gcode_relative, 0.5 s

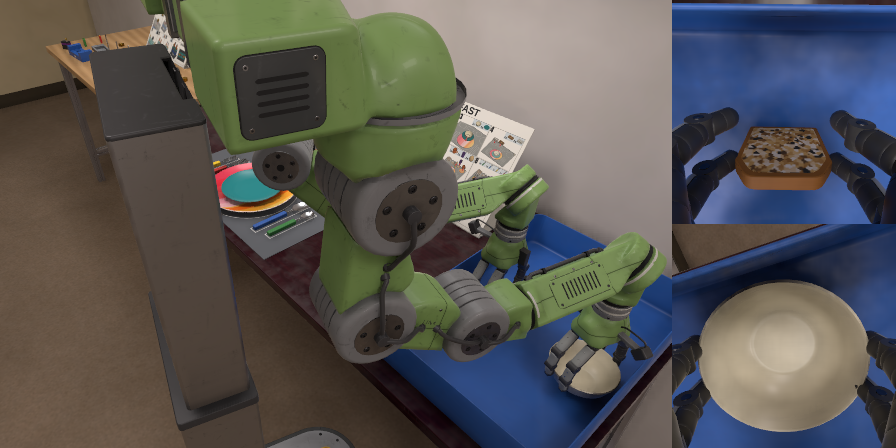R 523 -217 49, -1 0 -100, -100 0 1, 111, tips 18 -64 147, 18 63 147, -18 61 147, -18 -63 147. L 491 1 62, 0 0 -100, 97 25 0, 67, tips 18 41 147, 18 -41 147, -18 -43 147, -18 43 146. Base. Camera -135 -574 823, 33 73 -60, 91 -41 0

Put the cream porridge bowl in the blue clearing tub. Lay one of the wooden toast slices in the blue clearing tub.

T1 G91 G1 X-0.8 Y0.5 Z-0.3 A0.0 B0.0 C0.0 S96.4
T2 G91 G1 X-9.5 Y35.4 Z-17.7 A0.0 B0.0 C0.0 S67.0
T2 M100 (ring) 0.0 -0.9 -0.1
